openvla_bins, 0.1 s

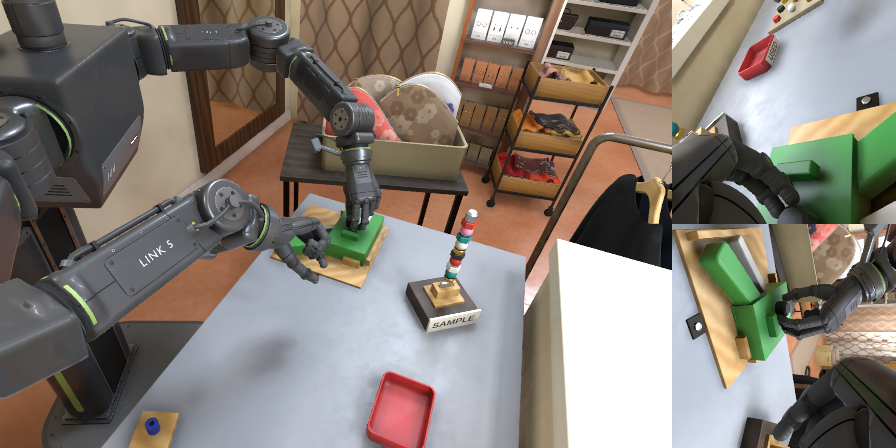R -29 70 640, 55 77 32, 36 -56 75, 12, tips 13 22 104, 13 56 105, 5 37 63, -8 34 55, -18 32 50. L 35 -10 859, -8 77 64, -31 -63 71, 30, tips 12 -18 105, 20 -60 105, 6 -61 105, -8 -34 55, -19 -34 49. Base. Camera 585, 8 -78 -63

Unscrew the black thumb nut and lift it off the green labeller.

128 128 128 128 128 128 39 128 128 128 128 128 128 128 128 128 128 128 128 128 128 128 128 128 128 126 154 149 95 128 128 128 128 128 128 128 128 128 128 128 128 129 129 129 128 128 128
